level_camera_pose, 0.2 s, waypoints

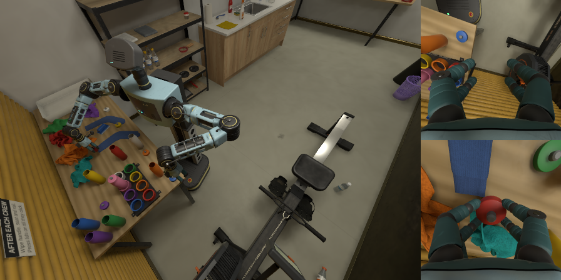R -971 977 609, 0 100 0, 88 0 -48, 32, tips 19 -24 130, 19 25 131, -19 25 130, -19 -24 130. L -215 767 292, 0 100 0, 88 0 -48, 52, tips 19 34 131, 19 -34 131, -19 -34 131, -19 34 131. Base. Camera 1869, -4 83 56, 100 5 0
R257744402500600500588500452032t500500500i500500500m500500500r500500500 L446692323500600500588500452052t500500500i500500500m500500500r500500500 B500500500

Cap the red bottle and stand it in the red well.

R257745402500600500588500452017t499527488i500458476m500458477r500541477 B482528544
